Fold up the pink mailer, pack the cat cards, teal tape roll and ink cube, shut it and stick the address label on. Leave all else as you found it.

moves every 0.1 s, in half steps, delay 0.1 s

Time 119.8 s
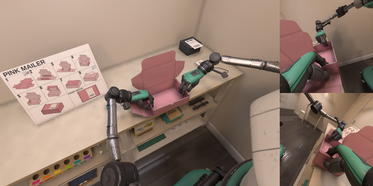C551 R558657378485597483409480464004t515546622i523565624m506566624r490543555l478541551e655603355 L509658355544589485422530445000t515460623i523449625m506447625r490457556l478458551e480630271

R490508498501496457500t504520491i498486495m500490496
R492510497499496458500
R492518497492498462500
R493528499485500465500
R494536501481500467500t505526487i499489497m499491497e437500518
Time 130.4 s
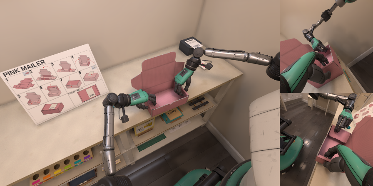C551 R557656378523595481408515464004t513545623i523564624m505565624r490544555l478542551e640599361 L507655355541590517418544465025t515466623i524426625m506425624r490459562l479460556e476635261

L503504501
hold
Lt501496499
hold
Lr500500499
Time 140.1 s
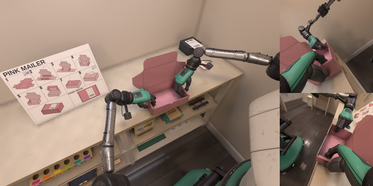C551 R557656378523595480408515465004t513545624i523563625m507565623r490544555l478541551e640599361 L507656355536592515415539464010t515460622i523435624m506434624r489456556l478458551e474633261

R497500499
Lt503481492m500508496
L505500502501500497500
hold
L504498500499502498500
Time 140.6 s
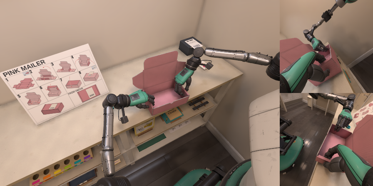C551 R557656378524595480408515465004t513545624i523563625m507565623r490544555l478541551e640599361 L507656355541590517418545465006t515458622i523438624m506436623r489456556l478458551e475634260

L506498504489504510500
Rt505529485i500491497m499493498 L510500506479504520500
L510500506473504527500
L512500505471504528500
L510502506471504528500t504480492i499513496
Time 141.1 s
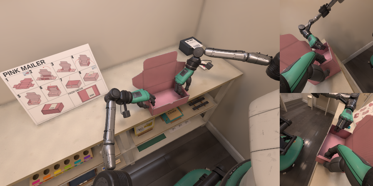C551 R557656378524595480408516465004t513545624i524563624m506565624r490544556l478541551e640599361 L507656355528596503412527461005t514458622i523438624m506437622r489457555l478458551e476627267

L512504505471504528500
L512504505470504529500t505478491i498513495m500506498r500500501
L510506506470502529500t505475489
L507512505468500521500
L505520506471498513500
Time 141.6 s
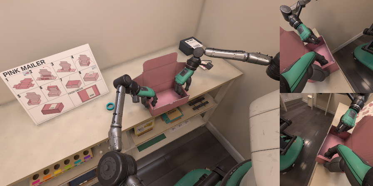C551 R557656378524595481408516465004t513545624i524563624m506565624r490544556l478541551e640599361 L508657356503598480408494461004t514460624i522441623m506440621r490457555l478458551e482618279

L505528506470498508500t505473488m500503500
L503532505470496506500t505471486i500506498m500504499
L502532504477496503500
hold
L499530498
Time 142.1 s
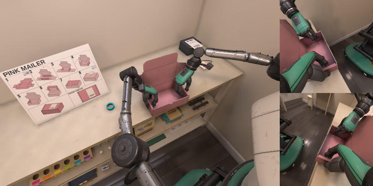C551 R558656378524595481408516465004t513545624i524563624m506565624r490544556l478541551e640599361 L509657357496593463409481462004t514463625i522444622m506443621r490457553l478458551e490613287

hold
hold
R496488502 L500500500495498498500
R495474498500500500500 L499472498499498498500
R481470485500496500500 L488464481499494498500e465490475
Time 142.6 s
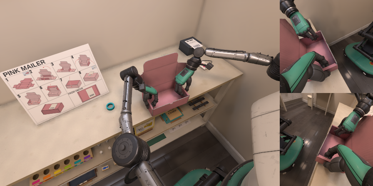C551 R557655378524595480408516465004t513545624i524564624m506565624r490544556l478541551e641598361 L508657357495593463409480463004t514461624i522442623m506441622r490457555l478458551e489613286

R466474468501490502500 L479468459499490498500t504472487i499508497m499506498e447498457
R455484460501488502500 L472484445499488498500e443510444
R451494460500488500500 L469494444498488496500e448516441
R450498463500488500500 L469498446498488496500
R452498462500488500500 L469498446499488498500
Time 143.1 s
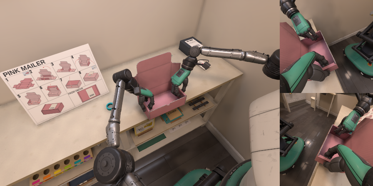C551 R549651371525595482411516458004t513545624i524563624m506565624r490544556l478541551e633597362 L501652345499593463413481455004t514460624i522442623m505440622r490457555l478458551e475615272

R452496462501488502500e460496505 L470496445499488498500
R453498461501488502500e457492504 L470496445499488498500
R452498462501488502500 L469498446497490499500
R454498463501488502500 L471498452498490501500
R470498475 L482498469
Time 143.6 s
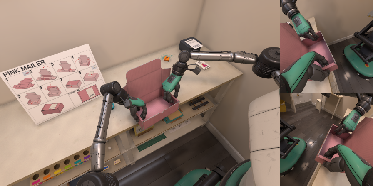C551 R537651362527595485415516449004t513545624i524563624m506565624r490544556l478541551e623596363 L493652331502593463418481447004t514460624i522441623m505440622r490457555l478458551e466618256

R486498489500496500500 Lt505473488m500507497
L504498500499500498500
hold
hold
B503500498
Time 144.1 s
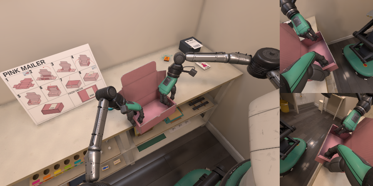C551 R535652360528595485417516447004t513545624i524563624m506565624r490544556l478541551e621597363 L491652329503593463419481445004t514460624i522441623m506440622r490457555l478458551e465618254

B509500494
B517501489
B523501486
B528501483
B532501481
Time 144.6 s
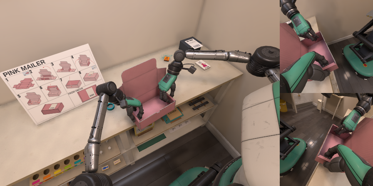C551 R535652368527595485415516450004t513545624i524563624m506565624r490544556l478541551e620597369 L490652338502593463417481448004t514460624i522441623m506440622r490457555l478458551e460618266

R498496496 B534501479
B534501479
B532501479
B529501481
Lt505474488m500508496 B525501484
